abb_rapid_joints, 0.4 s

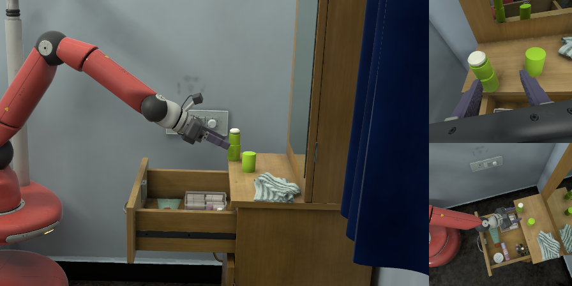R joints -48 26 -19 96 -81 -26 -105, 597 443 208, 51 73 -46, 83 -56 2, 62. Torso joints 177. Camera 1809 -839 737, -67 69 -29, 71 70 3
MoveAbsJ [-48.1,25.6,-19.5,96.4,-80.7,-26.0,-105.4], vmax, fine, tool0;
g_MoveTo 61.5;
Set_torso [176.9];

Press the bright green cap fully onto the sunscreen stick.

MoveAbsJ [-50.3,28.9,-29.6,83.5,-115.0,-40.2,-71.1], vmax, fine, tool0;
